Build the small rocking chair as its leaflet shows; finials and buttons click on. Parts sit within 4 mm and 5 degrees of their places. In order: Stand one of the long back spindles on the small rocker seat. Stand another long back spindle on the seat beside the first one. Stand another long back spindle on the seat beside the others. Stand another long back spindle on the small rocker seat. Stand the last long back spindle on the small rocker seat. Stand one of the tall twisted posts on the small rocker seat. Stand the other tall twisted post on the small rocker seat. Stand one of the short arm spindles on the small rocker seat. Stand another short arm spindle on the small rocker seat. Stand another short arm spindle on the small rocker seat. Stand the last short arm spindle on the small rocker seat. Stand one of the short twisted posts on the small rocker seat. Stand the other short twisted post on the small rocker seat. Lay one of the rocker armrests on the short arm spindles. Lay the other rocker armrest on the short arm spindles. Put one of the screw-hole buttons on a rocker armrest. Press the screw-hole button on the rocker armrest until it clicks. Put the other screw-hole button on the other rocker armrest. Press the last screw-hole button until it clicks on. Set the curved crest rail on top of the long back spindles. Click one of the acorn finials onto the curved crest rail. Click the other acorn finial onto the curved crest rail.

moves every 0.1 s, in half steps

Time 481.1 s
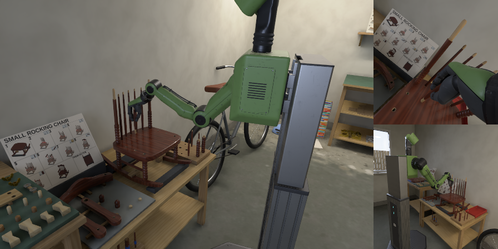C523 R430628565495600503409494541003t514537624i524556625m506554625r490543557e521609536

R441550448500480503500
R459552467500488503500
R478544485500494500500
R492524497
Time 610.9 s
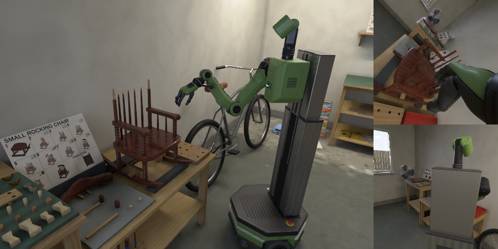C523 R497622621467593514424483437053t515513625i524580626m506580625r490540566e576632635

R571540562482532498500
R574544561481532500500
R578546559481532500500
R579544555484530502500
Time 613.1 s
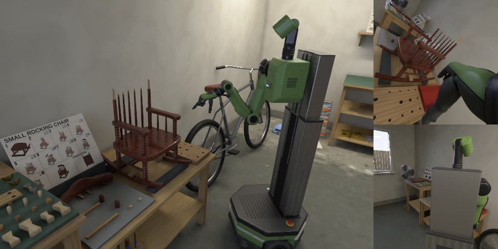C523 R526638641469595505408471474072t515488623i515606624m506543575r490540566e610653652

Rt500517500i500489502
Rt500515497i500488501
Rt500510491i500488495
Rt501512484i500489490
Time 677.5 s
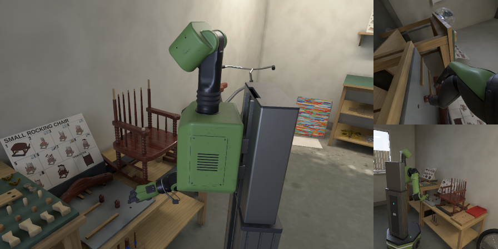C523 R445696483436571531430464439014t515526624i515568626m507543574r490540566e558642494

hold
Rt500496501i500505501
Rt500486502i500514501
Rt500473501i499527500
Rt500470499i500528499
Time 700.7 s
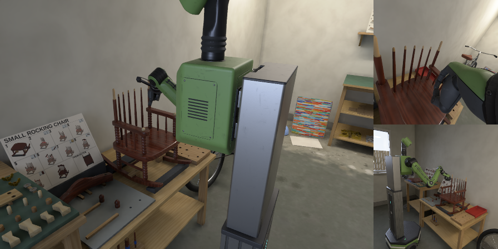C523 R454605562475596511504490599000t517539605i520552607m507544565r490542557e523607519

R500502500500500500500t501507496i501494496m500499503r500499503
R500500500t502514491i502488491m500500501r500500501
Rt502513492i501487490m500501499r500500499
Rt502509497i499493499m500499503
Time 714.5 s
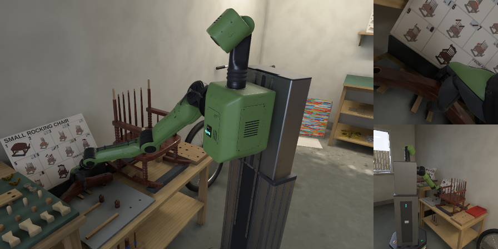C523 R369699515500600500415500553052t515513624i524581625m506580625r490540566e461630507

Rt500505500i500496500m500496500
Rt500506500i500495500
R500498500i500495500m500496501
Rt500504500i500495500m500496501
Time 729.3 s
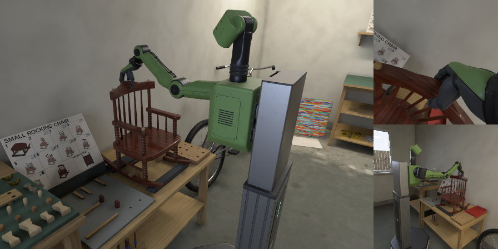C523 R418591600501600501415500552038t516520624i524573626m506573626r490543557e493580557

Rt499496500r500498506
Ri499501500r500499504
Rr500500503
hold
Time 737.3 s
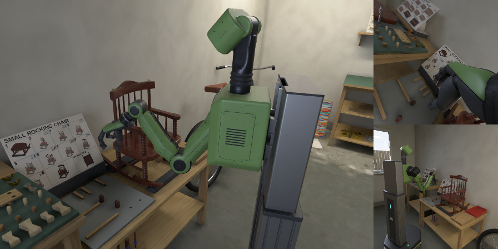C523 R417632495488599502401488508045t515517624i523577625m506577625r490540566e499639483

B532500514
B521500508
B510500504
hold
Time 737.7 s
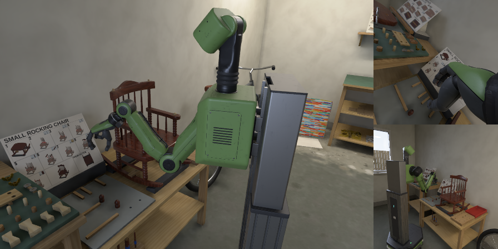C523 R409632494488599502401488506045t515517624i523577625m506577625r490540566e488639484

hold
hold
hold
hold
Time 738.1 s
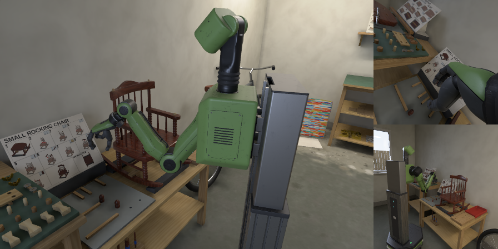C523 R409632494488599502401488506045t515517624i523577625m506577625r490540566e488639484

hold
hold
R500496500
R500484500e500484500
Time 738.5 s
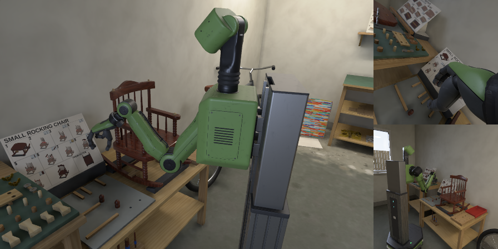C523 R409631494488599502401488506045t515517624i523577625m506577625r490540566e488639484

R500466500e500466500
R500454500e498456501
R500452500e496456501
R500456500e498458501
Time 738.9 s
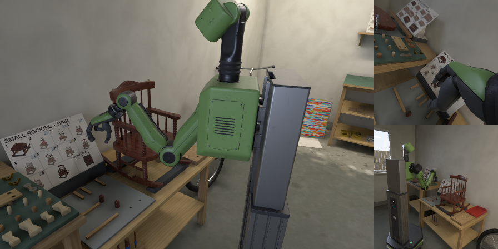C523 R409622494488599502401488506045t515517624i523577625m506577625r490540566e487631484

R500468500e506464498
Re507480500
hold
hold
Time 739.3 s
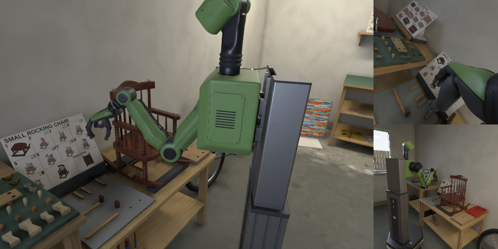C523 R409619494488599502401488506045t515517624i523577625m506577625r490540566e488626484

hold
hold
R495524504500502497500
R490554507499502496500
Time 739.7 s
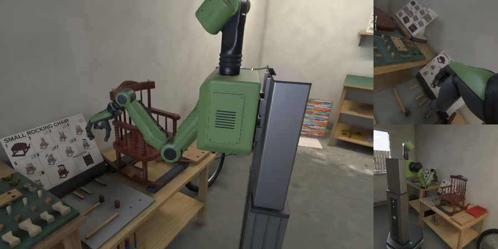C523 R409621494489599502401489506045t515517624i523577625m506577625r490540566e488627484

R486580511499504496500
R484590512498504494500
R484596512500504493500
R484598512499504496500
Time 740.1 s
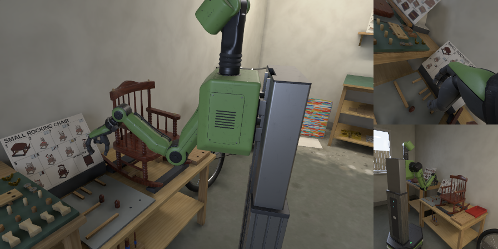C523 R405642497494600501401494510045t515517624i523577625m506577625r490540566e494630484

R486600511499504496500
R487600512499504496500
R487598512499504496500
R488600511499504496500
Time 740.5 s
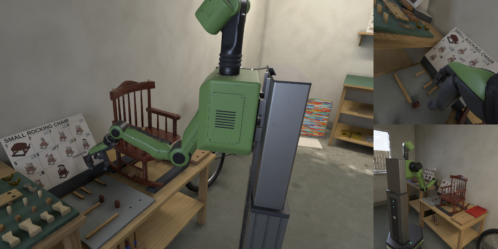C523 R403661499498600501401498512045t515517624i523577625m506577625r490540566e497632486

R488600511499504498500
R490598510499504498500
R490596507
R492592506500502500500
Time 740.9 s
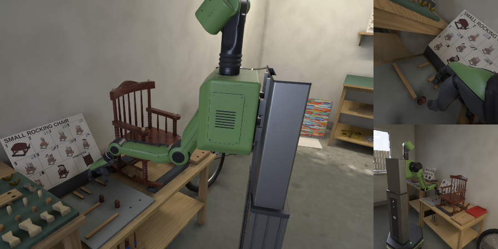C523 R400685501500600500401500515045t515517624i523577625m506577625r490540566e497632487

R495574504
R498552501
R500526500
hold
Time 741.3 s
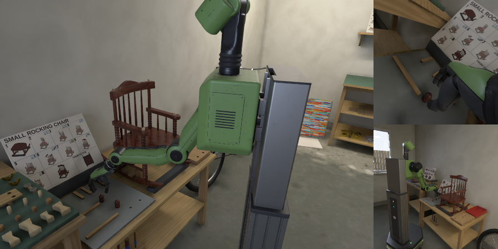C523 R400695501500600500401500516045t515517624i523577625m506577625r490540566e495630488

hold
R500500500
R500504500
R498516501
R498528501
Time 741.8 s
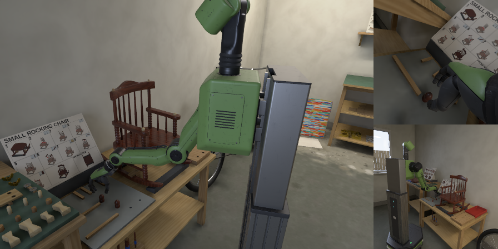C523 R400696501500600500401500516045t515517624i523577625m506577625r490540566e494630488

R500538500
R502542499
R500538500
R500528500
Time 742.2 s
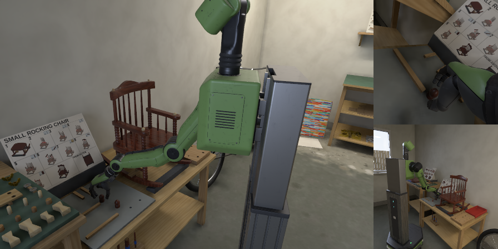C523 R400705501500600500401500516045t515517624i523577625m506577625r490540566e491628489

R500516500
hold
R500500500
Rt500504500i500496500m500496500
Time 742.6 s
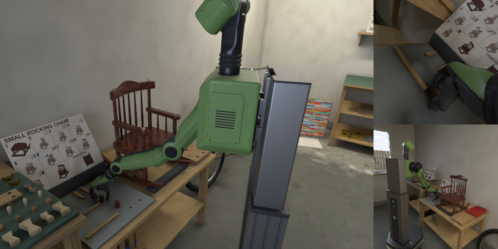C523 R400707501500600500401500516045t515517624i523577625m506576625r490540566e489627489

Rt500505500i500495500m500495500
Ri500495500m500495500
Rt500504500i500495500m500495500
Rt500503500i500495500m500495500
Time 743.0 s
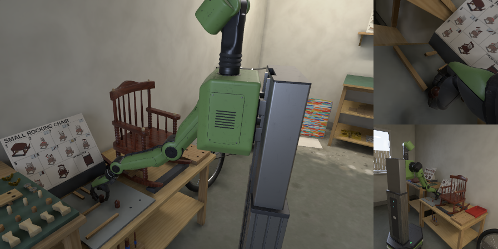C523 R400707501500600500401500516033t515522624i523570625m506570625r490540566e489627489

Rt500503500i500495500m500495500
Rt500503500i500495500m500495500
Rt500503500i500495500m500495500
Rt499503500i500495500m500495500
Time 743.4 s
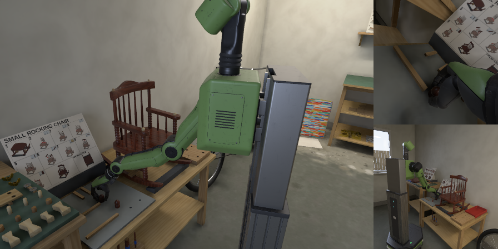C523 R400707501500600500401500516023t516525624i523564625m506563625r490540566e489627489

Rt499503500i500495500m500495500
Rt500504500i500495500m500495500
Rt500504500i500495500m500495500
Rt500499500i500495500m500500499
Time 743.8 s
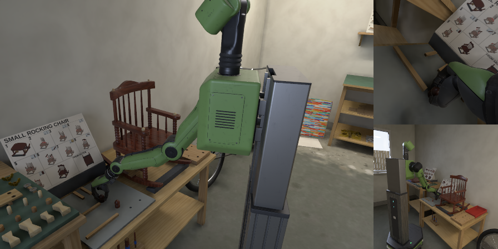C523 R400707501500600500401500516017t515527625i524559626m506559626r490540566e489627489

Rt500504499i500498499m500497498
Rt501513497i499496498m500494497r500500497
Rt502518495i499495497m500492497
Ri499494498r500500497
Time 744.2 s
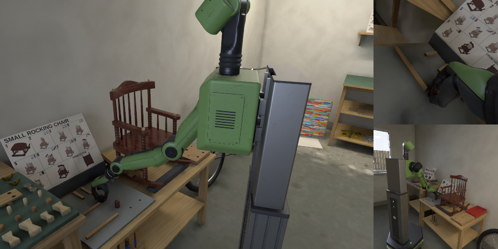C523 R400707501500600500401500516014t515529624i524558625m506559625r490540564e489627489

Rt501515496i499493498r500500497
Rm499492497r500500497
Rm499491497r500500497
hold
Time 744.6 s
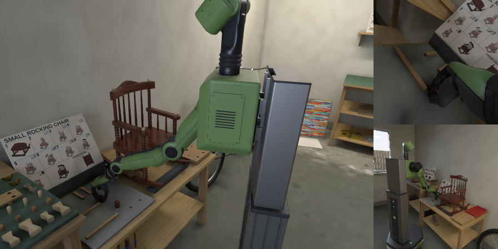C523 R400707501500600500401500516014t516529624i524557625m506558625r490540560e490627489

R500498500t501515496r500501497
R500480500
R500456503
R499432506500502500500m500492496r500501498
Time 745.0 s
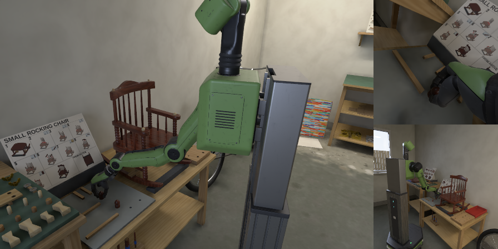C523 R400700501500600500401500516014t516529624i524557625m506558626r490541558e492629489

R501418512500504500500
R499408521500506500500t500516495i498493497r500501499
R497400530500508500500t501519495i498492497m499491496r500501499
R494398535499510498500t501521493i498491496m499490495
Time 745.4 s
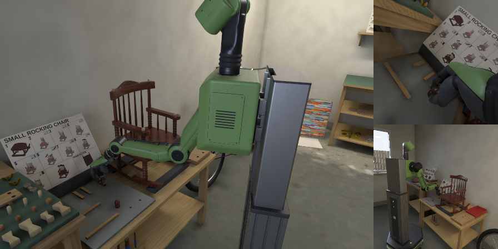C523 R400680507499600500402499521013t516530624i524557625m506558626r490543556e496631490

R493400538500510497500m499489495
R493400543502512499500
R492400546502512499500
R492402546502514499500
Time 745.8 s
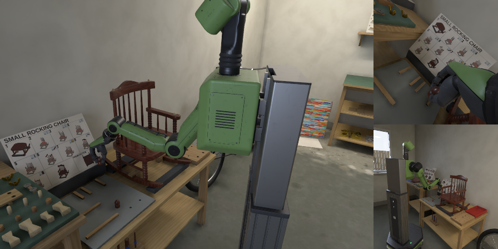C523 R398661514500600501404500528013t516530624i524558625m505558626r490543556e492628496

R495402546502514499500
R495402546503514500500
R496402548503514500500
R499404548502514499500
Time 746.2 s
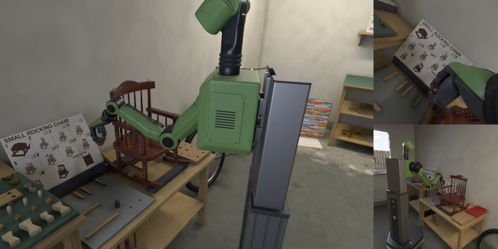C523 R397640524500600502408499538013t516530624i524558625m505559626r490543556e486622503

R501402547502514499500
R501402547503514500500
R502402549503514500500
R505402549502514499500
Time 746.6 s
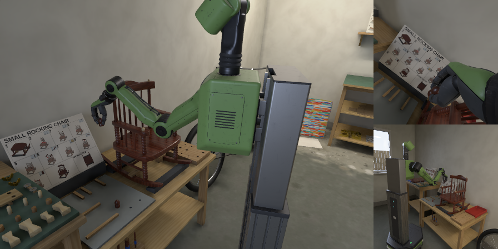C523 R398619535500600503412499548013t516530624i524558625m505559626r490543556e479612511

R506402548502514499500t500519494
R508404547500514500500
R510404550500514500500
R513404550500512500500
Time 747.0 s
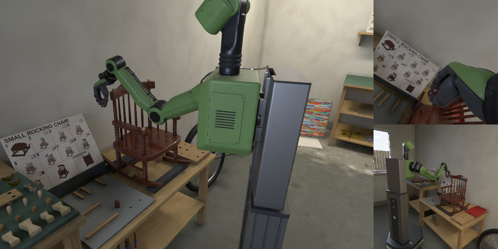C523 R399596546501600503418499558013t515530624i524557625m505558626r490543556e472599518

R514406552500512500500
R517406552500512500500
R519410556498512501500
R523420563498516501500
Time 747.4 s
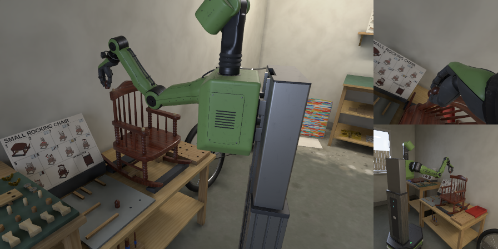C523 R403576558501600502424499565013t515530624i524557625m505558626r490543556e468583525

R527436565497518502500
R519482548498516501500
R509522526500512500500
R503528508500508500500t500520493
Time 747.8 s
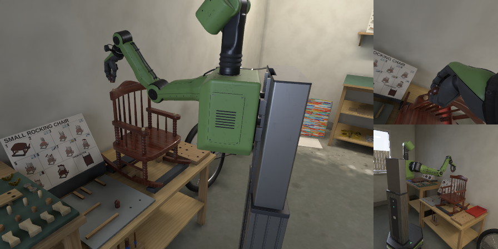C523 R406573566500600500430500572013t515530624i524557625m505558626r490543556e470578531

R501512502
hold
hold
R498516501
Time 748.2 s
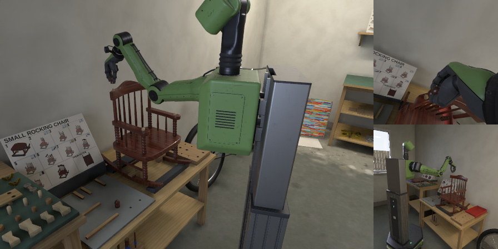C523 R407574567499600500432500573013t515530624i524557625m505559626r490543556e471579531

R496532501500502500500
R496532501500504500500
R497520500
R500516500
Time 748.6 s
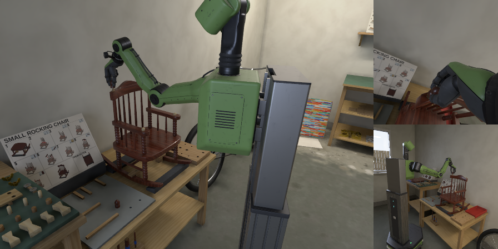C523 R406580567500600500433500574013t515530624i524557625m505559626r490543556e472583531

R500516500500502500500
R500512500
R500508500
hold
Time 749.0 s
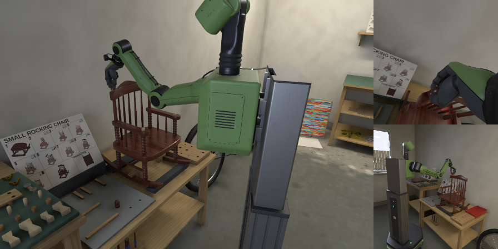C523 R406583567500600500434500575013t515530624i524557625m505559626r490543556e472585531

hold
hold
R500504500t501529488i497485494m500484491
R500510500500502500500t503536483i496482492m500480489
R500512500t503537482i496482492m499480488
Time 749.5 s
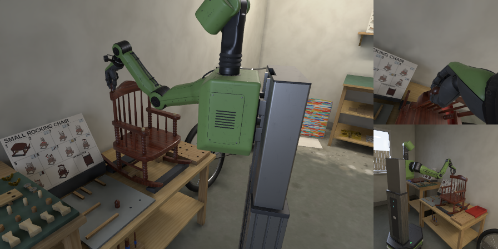C523 R406584567500600500434500575012t514531624i523557625m505559626r490543556e473585531

R499512498m499479488
R499516498i498481492
R497520500499502498500
R497524500
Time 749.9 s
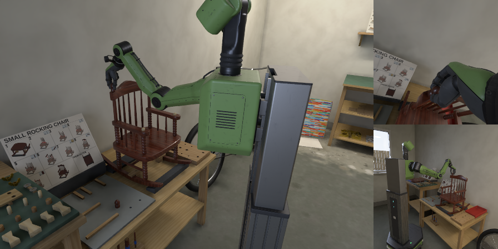C523 R406584567499600501435498576012t514532623i524557625m508560626r490543556e473586531

R496528501
hold
Rt507536483m497479489
R493514500
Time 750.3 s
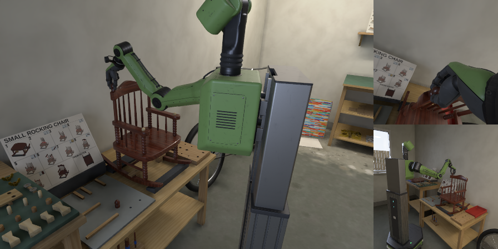C523 R406584567498600501435498576012t513531623i524556625m507560626r490543556e474587531

R494504499496498495500
R494496499
R498492497499498498500
R500490497
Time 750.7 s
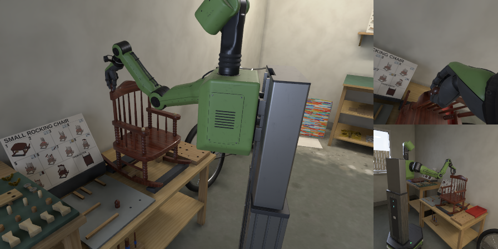C523 R406584567500600500434499575011t513531624i524556625m505559626r490543556e473586531

hold
hold
Rt505537482m500481489
R500498497t505536483m500481490
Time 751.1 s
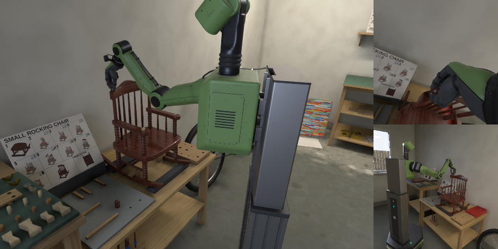C523 R406584567499600501434499575012t514531624i524556625m508560626r490543556e473585531

R500504497t504535484i496484492m499482490
R500510497499502498500t503526490i497488495m496485493
Rt502509498i499496499m498494498
Rt503499500i501501500m503501500
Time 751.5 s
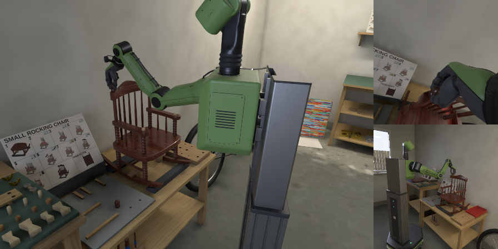C523 R406584567499600501434499575013t512530624i524556625m507560626r490543556e473586531

Rt502498500i500502500m502502500
Rt502498500i500504500m501504500
Rt501497500i500504500m501505500
Rt502491500i501514500m500512500r500498504
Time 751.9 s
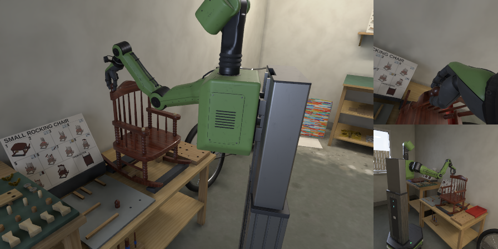C523 R406585567500600500434500575022t513526624i524561625m508565625r490543556e473586530

Ri500514500m499509500r500497506
Rt501497500i500509500m498505500r500498508
hold
R499496498500500500500r500500504
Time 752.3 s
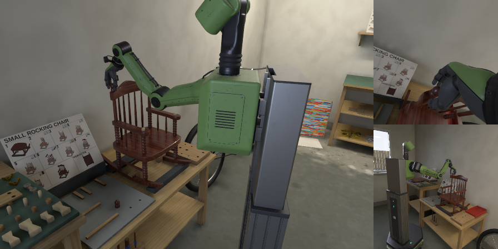C523 R406585567500600500434500575037t515521624i524572625m507572626r490540564e473586530

R502474499500498500500
R503452498500496500500
R503452498500496500500t500501501r500500501
R503466498500496500500
